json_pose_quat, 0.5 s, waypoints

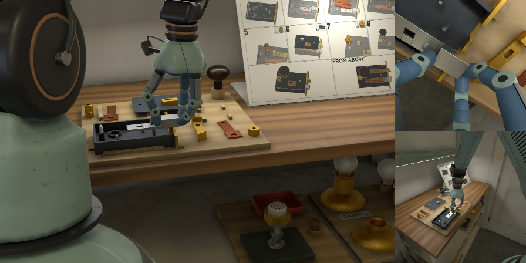R 442 -87 62, -2 8 -100, 41 -91 -8, 23, tips 0 -39 148, 7 7 147, -7 6 147. Base. Camera -511 -247 424, 92 12 -38, 12 -99 -3
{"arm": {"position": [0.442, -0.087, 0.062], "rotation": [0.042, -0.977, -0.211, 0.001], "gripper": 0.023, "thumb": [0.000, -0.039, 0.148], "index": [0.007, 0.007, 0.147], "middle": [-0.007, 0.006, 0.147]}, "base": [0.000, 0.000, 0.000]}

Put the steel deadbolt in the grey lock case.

{"arm": {"position": [0.441, -0.090, 0.055], "rotation": [0.042, -0.980, -0.194, 0.000], "gripper": 0.008, "thumb": [0.000, -0.016, 0.141], "index": [0.000, -0.009, 0.139], "middle": [0.001, -0.009, 0.139]}}
